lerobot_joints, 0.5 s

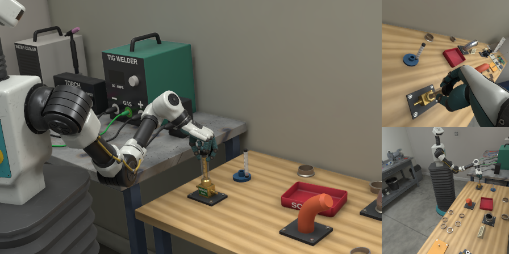R joints 35 -1 75 -37 -98 67, 548 -320 153, 0 0 -100, 26 -97 0, 16, tips 21 32 124, 23 64 125, 5 60 125, -10 41 58, -21 40 52. Torso joints 453. Base. Camera -1140 -977 916, 87 36 -34, 35 -93 -8
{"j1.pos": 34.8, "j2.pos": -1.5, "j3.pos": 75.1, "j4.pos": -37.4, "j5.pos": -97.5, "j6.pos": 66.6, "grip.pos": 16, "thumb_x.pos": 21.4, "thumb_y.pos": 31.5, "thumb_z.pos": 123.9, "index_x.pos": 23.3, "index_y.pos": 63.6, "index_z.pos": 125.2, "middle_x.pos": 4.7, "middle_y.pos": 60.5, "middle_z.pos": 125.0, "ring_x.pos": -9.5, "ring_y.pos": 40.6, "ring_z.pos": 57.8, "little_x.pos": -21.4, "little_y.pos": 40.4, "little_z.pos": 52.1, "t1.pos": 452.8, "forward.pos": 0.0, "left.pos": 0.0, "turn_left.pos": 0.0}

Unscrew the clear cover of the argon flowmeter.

{"j1.pos": 24.8, "j2.pos": 10.2, "j3.pos": 95.9, "j4.pos": -0.1, "j5.pos": -85.2, "j6.pos": 15.3, "grip.pos": 1, "thumb_x.pos": 13.1, "thumb_y.pos": 56.4, "thumb_z.pos": 114.4, "index_x.pos": 22.2, "index_y.pos": 51.7, "index_z.pos": 120.9, "middle_x.pos": 5.2, "middle_y.pos": 49.0, "middle_z.pos": 119.7, "ring_x.pos": -9.8, "ring_y.pos": 43.1, "ring_z.pos": 55.7, "little_x.pos": -21.4, "little_y.pos": 41.4, "little_z.pos": 51.3, "t1.pos": 452.8, "forward.pos": 0.0, "left.pos": -0.1, "turn_left.pos": 0.0}
